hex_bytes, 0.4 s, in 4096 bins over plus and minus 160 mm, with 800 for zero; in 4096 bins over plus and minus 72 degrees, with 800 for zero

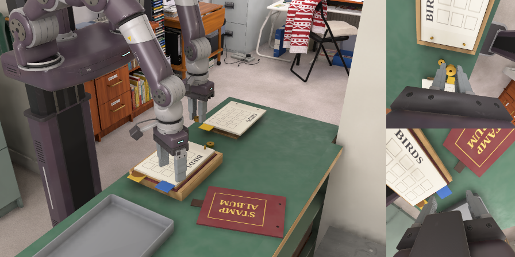R -59 632 886, 1 100 0, 56 -1 -83, 73. L 11 625 1163, 0 100 -1, -84 0 54, 24. Base. Camera 747, 0 50 87, 100 1 0

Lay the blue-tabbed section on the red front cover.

7237577BA7FE8076352C7800800800800800800FF8800800800
